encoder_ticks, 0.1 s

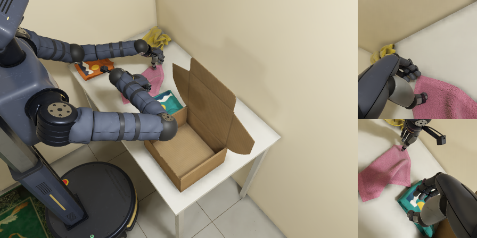R joints 65 22 -93 116 28 -80 78, 437 29 923, 0 0 -100, 94 35 0, 32, tips 15 23 125, 21 70 125, 4 70 125, -12 71 122, -28 73 109. L joints 38 18 -39 66 7 -65 53, 669 227 814, 0 0 -100, -93 -38 0, 38, tips 15 -20 125, 21 -74 125, 4 -73 125, -13 -74 122, -27 -75 109. Torso joints 766. Base. Camera 79 -804 1933, 34 48 -81, 81 -58 0
2788,2301,986,3371,2363,1138,2936,32,15,23,125,21,70,125,4,70,125,-12,71,122,-28,73,109,2484,2258,1606,2795,2125,1308,2652,38,15,-20,125,21,-74,125,4,-73,125,-13,-74,122,-27,-75,109,766,0,0,2048

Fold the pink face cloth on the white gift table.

2788,2302,986,3371,2363,1138,2936,32,15,23,125,21,70,125,5,71,125,-13,70,121,-27,73,109,2481,2251,1605,2771,2117,1330,2656,38,15,-20,125,21,-74,125,4,-72,125,-13,-73,121,-28,-75,109,766,0,0,2048
